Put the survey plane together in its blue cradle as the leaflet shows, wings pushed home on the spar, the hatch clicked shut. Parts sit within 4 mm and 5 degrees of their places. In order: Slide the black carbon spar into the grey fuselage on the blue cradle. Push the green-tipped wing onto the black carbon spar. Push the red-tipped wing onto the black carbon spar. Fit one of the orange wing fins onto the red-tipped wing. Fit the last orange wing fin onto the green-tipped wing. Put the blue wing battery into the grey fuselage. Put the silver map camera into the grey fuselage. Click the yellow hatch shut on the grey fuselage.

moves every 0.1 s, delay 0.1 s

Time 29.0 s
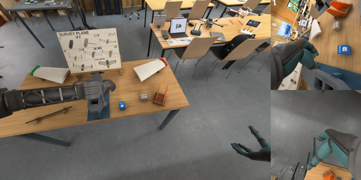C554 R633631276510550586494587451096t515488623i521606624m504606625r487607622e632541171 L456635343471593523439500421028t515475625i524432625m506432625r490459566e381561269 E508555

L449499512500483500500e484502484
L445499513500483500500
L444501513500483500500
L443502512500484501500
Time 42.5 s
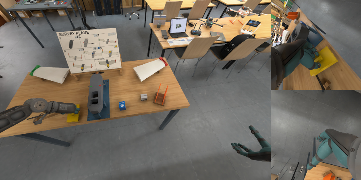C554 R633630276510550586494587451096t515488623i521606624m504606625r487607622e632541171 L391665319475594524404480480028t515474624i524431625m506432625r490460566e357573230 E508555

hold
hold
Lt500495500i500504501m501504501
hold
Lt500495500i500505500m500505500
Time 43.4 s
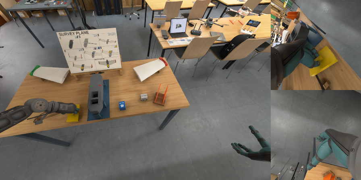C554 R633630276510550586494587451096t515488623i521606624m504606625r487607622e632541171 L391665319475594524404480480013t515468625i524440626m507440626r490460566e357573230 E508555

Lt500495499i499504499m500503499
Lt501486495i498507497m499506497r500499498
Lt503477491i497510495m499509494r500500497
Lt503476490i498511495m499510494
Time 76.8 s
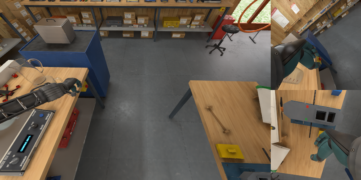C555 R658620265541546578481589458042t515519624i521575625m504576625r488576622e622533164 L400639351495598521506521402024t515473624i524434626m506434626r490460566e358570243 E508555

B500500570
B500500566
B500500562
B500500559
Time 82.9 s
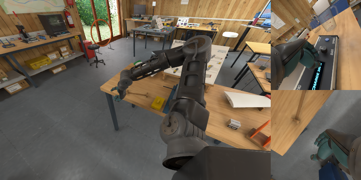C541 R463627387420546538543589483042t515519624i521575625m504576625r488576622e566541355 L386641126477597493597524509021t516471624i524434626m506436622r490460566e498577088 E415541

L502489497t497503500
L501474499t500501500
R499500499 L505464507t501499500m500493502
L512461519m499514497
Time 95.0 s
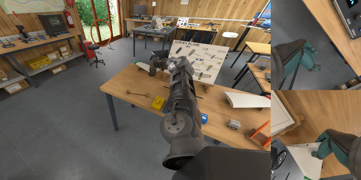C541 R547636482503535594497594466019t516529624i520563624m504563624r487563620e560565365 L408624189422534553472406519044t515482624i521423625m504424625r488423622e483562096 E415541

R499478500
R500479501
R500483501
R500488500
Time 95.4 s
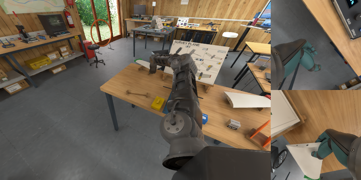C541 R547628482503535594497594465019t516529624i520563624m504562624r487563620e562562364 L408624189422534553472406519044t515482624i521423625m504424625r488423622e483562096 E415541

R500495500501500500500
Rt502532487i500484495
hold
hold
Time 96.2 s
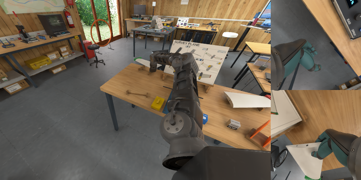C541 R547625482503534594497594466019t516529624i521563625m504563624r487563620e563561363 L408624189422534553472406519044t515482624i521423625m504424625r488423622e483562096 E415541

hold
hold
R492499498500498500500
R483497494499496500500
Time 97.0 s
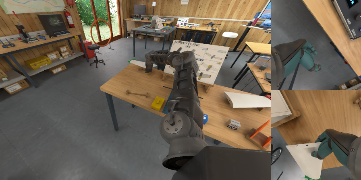C541 R532623477493538592503592462019t516529624i521563625m504563624r487563620e562559363 L408624189422534552472406519044t515482624i521423625m504424625r488423622e483562096 E415541

R447492482495488498500
R447492482495487498500e487499504
R446492482495487499500
R447492482495488498500
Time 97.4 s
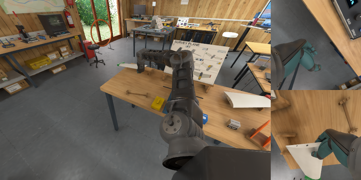C541 R510619470479545586513589456019t516529624i521563625m504563624r487563620e559558364 L408624189422534552472406519044t515482624i521423625m504424625r488423622e483562096 E415541

R447492480496488499500
R448493478496487499500
R450493475496487499500
R452493472496487498500t501532486i499484494
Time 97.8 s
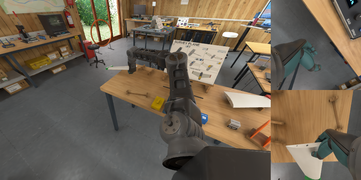C541 R489616461465551578523586454019t516529624i521563625m504563624r487563620e553560366 L408624189422534552472406519044t515482624i521423625m504424625r488423622e483562096 E415541

R455493468496488499500
R457494464497487499500
R460494461497487500500
R462494458497487500500
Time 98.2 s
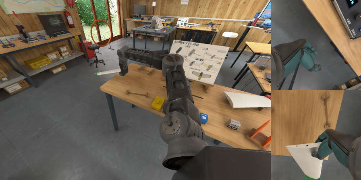C541 R470614447453556568533583455019t515529624i521562624m504563624r487564620e549563367 L408624189422534552472406519044t515482624i521423625m504424625r488423622e483562096 E415541

R464495457497488500500
R464496456498488500500
R465496455498488501500
R467495454499488501500
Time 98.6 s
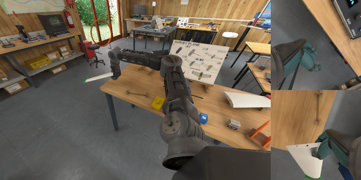C541 R455612429443558557541581458019t515529624i521562624m504563624r487564620e547564368 L408624189422534552472406519044t515482624i521423625m504424625r488423622e483562096 E415541

R470496453500488502500
R474498450501488504500
R479498448502489507500
R484499446503490508500
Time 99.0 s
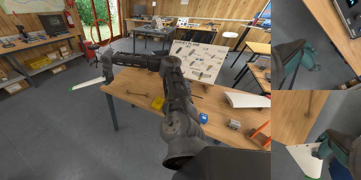C541 R443610409432556548544583466019t515529624i521562624m504563624r487564620e546565368 L408624189422534552472406519044t515482624i521423625m504424625r488423622e483562096 E415541

R489501445505491510500
R492502443506491512500
R494502442506491513500
R494501442506492513500
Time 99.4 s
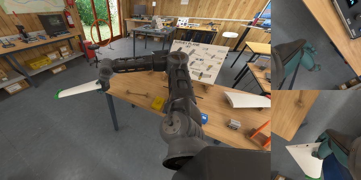C541 R438610386420542542535591478019t515529624i521562624m504563624r487564620e552559366 L408624189422534553472406519044t515482624i521423625m504424625r488423622e483562096 E415541

R492499443506495511500
R491497447505498509500
R491496459503499506500
R492495473501500504500
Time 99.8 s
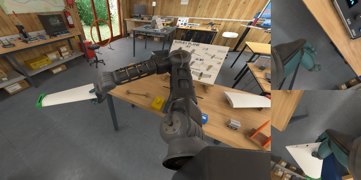C541 R434609364412527540523596487019t515529624i521562624m504563624r487564620e554557365 L408624189422534552472406519044t515482624i521423625m504424625r488423622e483562096 E415541

R496497487501501502500
hold
hold
hold
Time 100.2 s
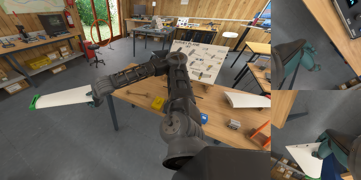C541 R433608359412524541521597488019t515529624i521562624m504563624r487564620e551560366 L408624189422534553472406519044t515482624i521423625m504424625r488423622e483562096 E415541

R500498501 L500498500
R500493500e500496501 L500493500e500492500
R500485500t503532486e500488501 L500485500e499484500
R499478500e499478500 L500478500e499476501
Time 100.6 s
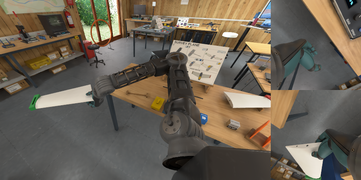C541 R430607359411524540521597489019t515529624i521562624m504563624r487564620e549561368 L408623188421534551471406519044t515482624i521423625m504424625r488423622e484562097 E415541

R499473501e500474499 L499474500e501475500
R500472500e501477499 L500472500e501476500
R500474500e501478500 L500475500e500478500
R500477500e500477500 L500476500e500477500
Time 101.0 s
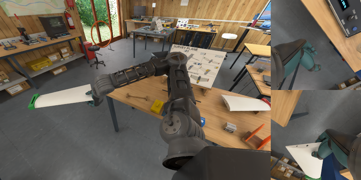C541 R432604360412524540521597489019t515529624i521562624m504563624r487564620e551559368 L410619189421534551471406519044t515482624i521423625m504424625r488423622e486560098 E415541

R500477500e500476500 L500477500e500477500
R500476500e500476500 L500476500e500476500
R500476500e500476500 L500477500e500476500
R500477500e500476500 L500477500e499476500
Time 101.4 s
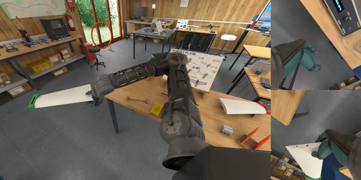C541 R433605362411524540521597489019t515529624i521562624m504563624r487564620e552560371 L412621191421534551471406519044t515482624i521423625m504424625r488423622e488561100 E415541

R500481500e500476500 L500481500e499477501
R500487500e499481500 L500487500e498482501
hold
hold
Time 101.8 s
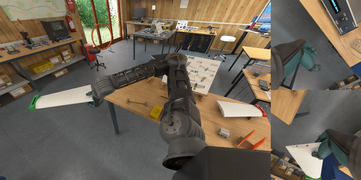C540 R429607361412524541521597489019t515529624i521562624m504563624r487564620e547560369 L405623190422534552472406519044t515482624i521423625m504424625r488423622e480561098 E415541

hold
hold
hold
hold
B500500498
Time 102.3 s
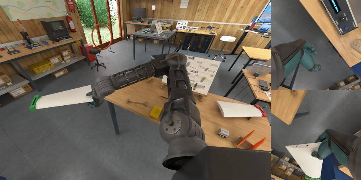C540 R429608361412524541521597488019t515529624i521562624m504563624r487564620e547560369 L405624190422534552472406519044t515482624i521423625m504424625r488423622e480561098 E415541

B500500493
B500500485
Rt504532486 B500500476
B500500468
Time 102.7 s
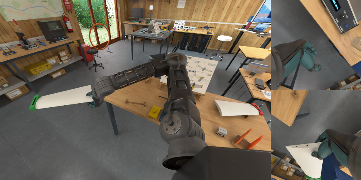C540 R430608362412524541521597488019t515529624i521562624m504563624r487564620e547560369 L405624191422534553472406519044t515482624i521423625m504424625r488423622e480561098 E415541

B500500461
B500500454
B500500448
B500500442
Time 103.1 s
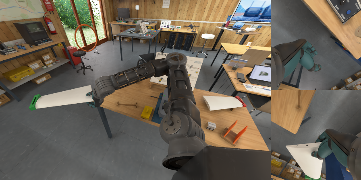C541 R435607362413524543521597488019t515529624i521562624m504563624r487564620e551559368 L408622192423534554472406520044t515482624i521423625m504424625r488423622e483560098 E415541

B500500436
B500500430
B500500425
B500500421
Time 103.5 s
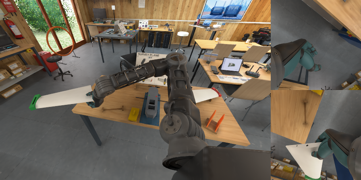C541 R430605364413524543521597488019t515529624i521562624m504563624r487564620e545558369 L402621194423534554472406520044t515482624i521423625m504424625r488423622e478559098 E415541

B500500418
B500500415
B500500412
B500500410
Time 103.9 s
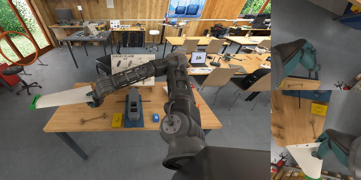C541 R437608361413524543521597488019t515529624i521562624m504563624r487564620e551560366 L407624192424534555472406520044t515482624i521423625m504424625r488423622e483561096 E415541

B500500410
B500500410
B500500410
B500500411
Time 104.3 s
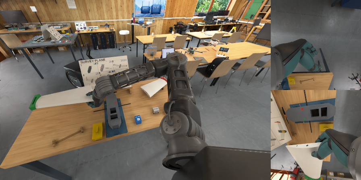C541 R438613364413524543521597488019t515529624i521562624m504563624r487564620e552566369 L409629194423534554472406520044t515482624i521423625m504424625r488423622e486567098 E415541

B500500413
B500500416
B500500419
B500500422
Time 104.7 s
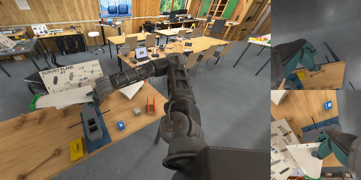C540 R431608363412524542521597488019t515529624i521562624m504563624r487564620e546561369 L404624193423534553472406519044t515482624i521423625m504424625r488423622e482562098 E415541

B500500427
B500500432
L500500500 B500500438
B500500443
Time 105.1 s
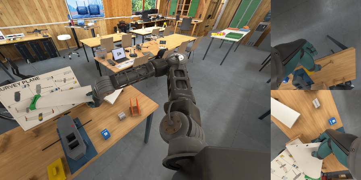C540 R437610361413524542521597488019t515529624i521562624m504563624r487564620e553562367 L410625191423534554472406520044t515482624i521423625m504424625r488423622e486563097 E415541

B500500450
B500500456
B500500464
B500500471
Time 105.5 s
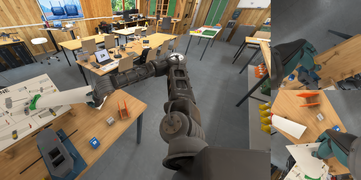C541 R434606362412524541521597488019t515529624i521562624m504563624r487564620e551559369 L410622191422534552472406519044t515482624i521423625m504424625r488423622e486560098 E415541

B500500479
B500500486
hold
hold
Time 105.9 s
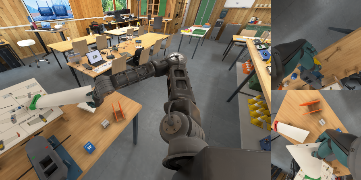C542 R431608360412524542521597488019t515529624i521562624m504563624r487564620e550561366 L406624189422534553472406519044t515482624i521423625m504424625r488423622e480562096 E415541

hold
hold
hold
E501500
E515503
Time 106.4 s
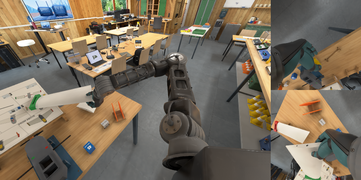C542 R431608359412524541521597488019t515529624i521562624m504563624r487564620e550561366 L406624189422534553472406519044t515482624i521423625m504424625r488423622e480562096 E415541

E542507
E577513
E610519
E637523
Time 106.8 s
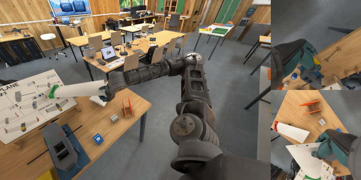C543 R448609367418524552520597486019t515529624i521562624m504563624r487564620e567561359 L403625201429534562474406522044t515482624i521423625m504424625r488423622e465562100 E425543

E652526
E655526
E646525
E624521
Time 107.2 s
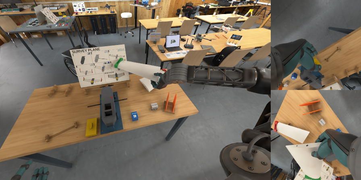C548 R531606375459524588509597478019t515529624i521562624m504563624r487564620e627559305 L403622260474534590491406533044t515482624i521423625m504424625r488423622e401560141 E460548

E593516
E556510
hold
hold
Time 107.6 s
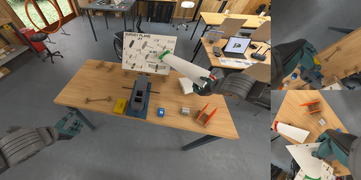C552 R586604347501524597498597476019t515529624i521562624m504563624r487564620e641557242 L421620300516534593506406534044t515482624i521423625m504424625r488423622e367558194 E482552

hold
hold
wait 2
R493501501500498500500 L506500506
R483502501501496500500 L513499514500499500500
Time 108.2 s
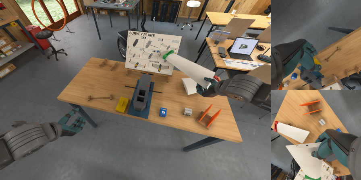C553 R591604343504524597497597476019t515529624i521562624m504563624r487564620e643556237 L424620301519534592507406533044t515482624i521423625m504424625r488423622e367557197 E483552

R469505503501492500500t502532487i500485495m500489496r501499500 L524498526500497500500
R458507504501490500500 L531498534500495500500
R450508505501488500500 L530499531500495500500
R448507505502487499500 L523499524500495500500
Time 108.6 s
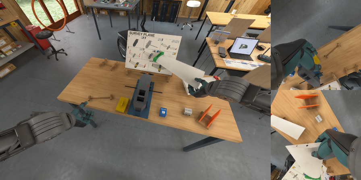C553 R577606345494523597500597477019t515529624i522563625m504563624r488564621e642562243 L434619312515534593505406534044t515482624i521423625m504424625r488423622e372554211 E483553

R452508503501488499500 L517499517500495500500
R459507503501490500500 L515499515500495500500e516493524
R472504503501493500500 L520499521500493500500
R481502502501495500500 L525498526500491500500
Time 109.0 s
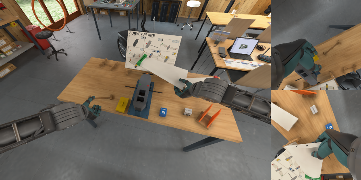C553 R558609346479522595505597478019t515529624i522562625m503563624r488564621e638575255 L441619320508534594503406534044t515482624i521423625m504424625r488423622e379551224 E483553

R480503502501494500500 L523499522500492500500
R472505503501492500500 L516499515501493500500
R460507503501490500500 L515499516500491500500
R454507504501489500500 L522499523500488500500
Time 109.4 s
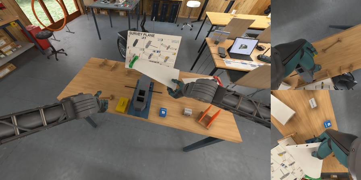C553 R547611348470522593507598480019t515529624i522562625m503563625r488564621e633583262 L448619329497534594499406534044t515482624i521423625m504424625r488423622e387551238 E483552

R461505504501491500500 L530498530500484500500
R471504503501493500500 L531499530500482500500e549501535
R480503501500495500500 L526499524500485500500
R481503502501495500500 L518499516501490500500
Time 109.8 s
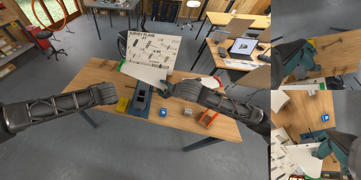C553 R532613349460521589510598481019t515529624i522562625m503563625r488564621e625592270 L459618340477535591491406533044t515482624i521423625m504424625r488423622e403551251 E483552

R472504503501493500500 L508499508500495500500
R461506503501490500500 L502500503500498500500
R455507504501489500500
R454507505501489500500 L500500500
